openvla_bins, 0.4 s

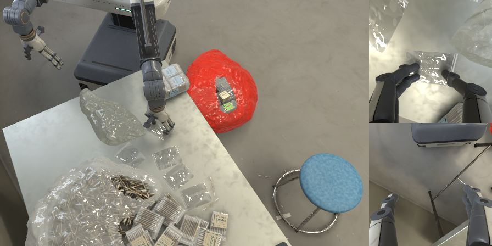R -610 -269 1311, 0 48 88, 96 24 -13, 126, tips 0 -75 146, 12 74 147, -12 74 147. L -97 10 1205, 0 48 88, -84 -48 27, 44, tips 0 31 145, 12 -30 146, -12 -29 146. Camera 1597, 0 -48 -88

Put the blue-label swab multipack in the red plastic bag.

128 128 128 128 128 128 255 128 128 128 128 128 128 128 128 128 135 132 125 128 152 172 90 128 128 128 128 128 129 128 127 128
